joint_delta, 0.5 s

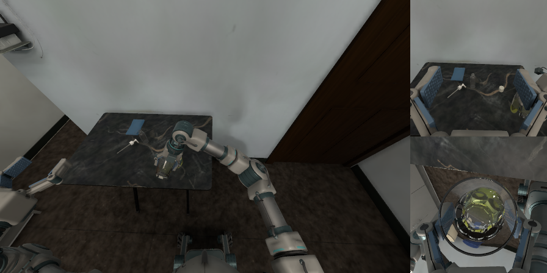R joints 91 -2 -59 81 -93 93 -96, 471 175 932, -14 46 -88, -11 -89 -44, 74. L joints 42 64 49 144 -103 94 33, 358 394 1193, 99 -7 -7, -7 -100 0, 96. Torso joints 205. Base. Head -1 51. Camera 183 4 1498, 62 -1 -78, -2 -100 0

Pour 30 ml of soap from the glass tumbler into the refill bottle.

R506490502449503496464490
